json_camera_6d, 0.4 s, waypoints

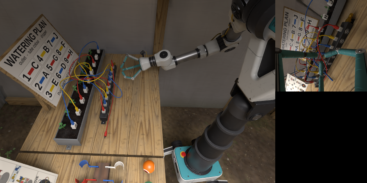R -119 -128 1004, -95 23 20, 31 75 59, 23, tips 0 -18 167, 15 9 167, -15 9 167. Base. Camera 786, 1 -66 -76
{"arm": {"position": [-0.119, -0.128, 1.004], "rotation": [0.015, -0.625, 0.781, 0.308, 0.746, 0.591], "gripper": 0.023, "thumb": [0.000, -0.018, 0.167], "index": [0.015, 0.009, 0.167], "middle": [-0.015, 0.009, 0.167]}, "base": [0.000, 0.000, 0.000]}

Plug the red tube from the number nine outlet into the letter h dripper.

{"arm": {"position": [-0.120, -0.042, 0.924], "rotation": [0.026, -0.352, 0.936, 0.543, 0.790, 0.283], "gripper": 0.023, "thumb": [0.000, -0.018, 0.167], "index": [0.015, 0.009, 0.167], "middle": [-0.015, 0.009, 0.167]}, "base": [0.000, 0.000, 0.000]}
